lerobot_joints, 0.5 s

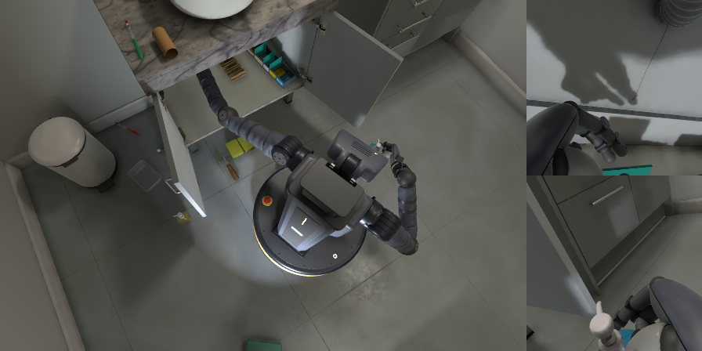R joints 17 35 -22 138 47 -66 71, 425 -43 348, -3 82 -57, 100 3 0, 10, tips 15 28 124, 15 63 125, 6 45 63, -10 43 56, -22 42 51. L joints -17 74 45 35 106 -43 11, 367 900 348, 80 -17 -57, -22 -97 -3, 17, tips 15 -31 124, 24 -62 125, 6 -63 125, -10 -40 66, -21 -39 59. Torso joints 23. Base. Camera -375 -5 1621, 26 20 -94, 64 -76 1
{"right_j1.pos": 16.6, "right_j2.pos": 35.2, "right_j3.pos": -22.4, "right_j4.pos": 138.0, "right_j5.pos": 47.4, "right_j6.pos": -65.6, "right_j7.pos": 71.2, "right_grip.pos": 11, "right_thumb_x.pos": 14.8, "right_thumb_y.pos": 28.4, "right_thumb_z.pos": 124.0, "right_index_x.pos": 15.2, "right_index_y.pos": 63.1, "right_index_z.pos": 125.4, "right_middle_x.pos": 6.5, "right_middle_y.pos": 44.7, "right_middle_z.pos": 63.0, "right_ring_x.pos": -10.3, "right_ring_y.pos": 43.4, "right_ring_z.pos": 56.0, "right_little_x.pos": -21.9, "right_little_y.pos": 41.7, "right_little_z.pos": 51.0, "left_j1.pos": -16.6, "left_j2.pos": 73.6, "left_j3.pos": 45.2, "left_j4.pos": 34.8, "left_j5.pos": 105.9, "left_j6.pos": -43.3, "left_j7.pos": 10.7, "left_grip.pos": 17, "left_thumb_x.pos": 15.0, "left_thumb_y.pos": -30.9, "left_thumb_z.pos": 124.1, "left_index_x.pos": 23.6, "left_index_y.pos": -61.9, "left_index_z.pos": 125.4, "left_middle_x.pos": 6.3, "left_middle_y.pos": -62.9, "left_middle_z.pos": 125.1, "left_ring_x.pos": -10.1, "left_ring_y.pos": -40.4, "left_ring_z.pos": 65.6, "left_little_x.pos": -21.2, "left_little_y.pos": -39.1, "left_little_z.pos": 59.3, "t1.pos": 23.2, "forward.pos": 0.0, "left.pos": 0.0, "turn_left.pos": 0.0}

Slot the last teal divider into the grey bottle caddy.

{"right_j1.pos": 16.7, "right_j2.pos": 35.2, "right_j3.pos": -22.3, "right_j4.pos": 138.1, "right_j5.pos": 47.4, "right_j6.pos": -65.7, "right_j7.pos": 71.3, "right_grip.pos": 0, "right_thumb_x.pos": 16.5, "right_thumb_y.pos": 40.4, "right_thumb_z.pos": 121.1, "right_index_x.pos": 17.1, "right_index_y.pos": 49.7, "right_index_z.pos": 121.5, "right_middle_x.pos": 6.4, "right_middle_y.pos": 44.8, "right_middle_z.pos": 63.1, "right_ring_x.pos": -10.6, "right_ring_y.pos": 42.8, "right_ring_z.pos": 56.5, "right_little_x.pos": -21.4, "right_little_y.pos": 41.7, "right_little_z.pos": 51.0, "left_j1.pos": 7.6, "left_j2.pos": 74.4, "left_j3.pos": 24.4, "left_j4.pos": 23.2, "left_j5.pos": 108.5, "left_j6.pos": -43.5, "left_j7.pos": 2.1, "left_grip.pos": 17, "left_thumb_x.pos": 15.0, "left_thumb_y.pos": -30.8, "left_thumb_z.pos": 124.1, "left_index_x.pos": 23.6, "left_index_y.pos": -62.1, "left_index_z.pos": 125.5, "left_middle_x.pos": 6.9, "left_middle_y.pos": -62.8, "left_middle_z.pos": 125.0, "left_ring_x.pos": -10.2, "left_ring_y.pos": -40.4, "left_ring_z.pos": 65.3, "left_little_x.pos": -21.6, "left_little_y.pos": -39.2, "left_little_z.pos": 59.5, "t1.pos": 23.2, "forward.pos": 0.0, "left.pos": 0.0, "turn_left.pos": 0.0}
